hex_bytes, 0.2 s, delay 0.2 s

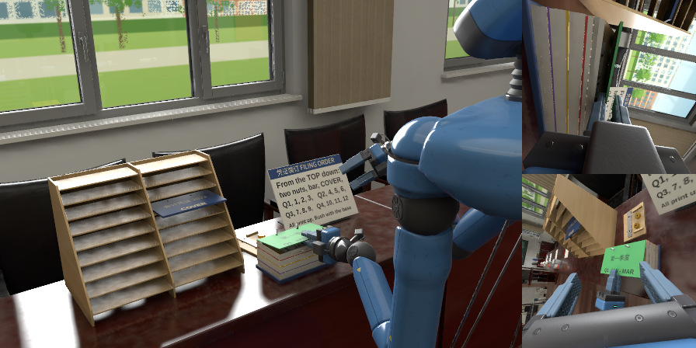R 250 478 1472, -86 51 0, 42 69 59, 94. L 116 635 1393, -56 12 82, -6 -99 10, 14. Base. Camera 1509, -1 30 95, 100 3 0

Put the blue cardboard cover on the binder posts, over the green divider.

8008008008008008000008C688277D7E77FE7F4C96800800800
